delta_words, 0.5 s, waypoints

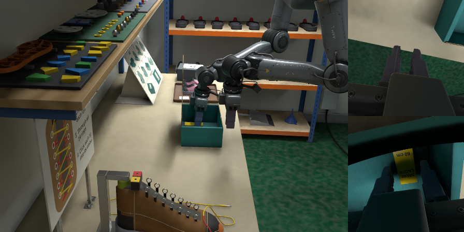R 112 713 1520, -10 99 0, 3 1 100, 46. L 210 598 1261, 0 100 0, 3 0 100, 19. Base. Camera 739, 1 41 91, 100 -1 0

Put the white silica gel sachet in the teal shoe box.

R right 7 up 94 away 38 ccw 1 tipright 1 L right 0 B500500500
